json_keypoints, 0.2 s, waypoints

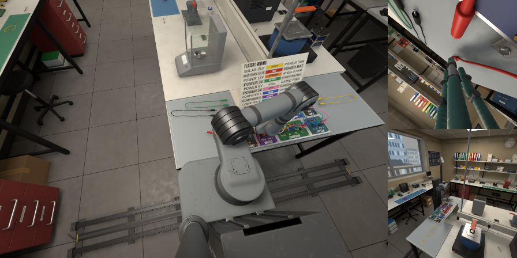R 384 -41 902, 31 84 -45, -16 -42 -89, 27. Base. Camera 3 157 1709, 46 -8 -89, -17 -98 0
{"arm": {"points": [346.7, -141.6, 956.4, 387.6, -31.1, 923.6, 379.8, -50.9, 881.4]}, "base": [0.0, 0.0, 0.000]}

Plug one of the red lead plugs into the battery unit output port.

{"arm": {"points": [352.8, -118.5, 940.2, 396.8, -9.2, 907.4, 388.5, -28.8, 865.1]}, "base": [0.0, -0.1, 0.000]}
